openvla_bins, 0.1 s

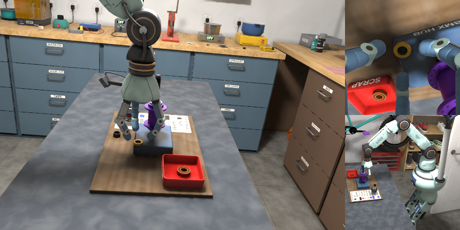R -86 41 740, -10 91 40, 69 -23 69, 46, tips 0 -31 147, 27 15 147, -27 16 146. Base. Camera 1271, 9 -91 -40

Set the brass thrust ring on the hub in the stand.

128 128 128 127 127 128 83 128 128 128 128 128 128 128 128 128 128 128 128
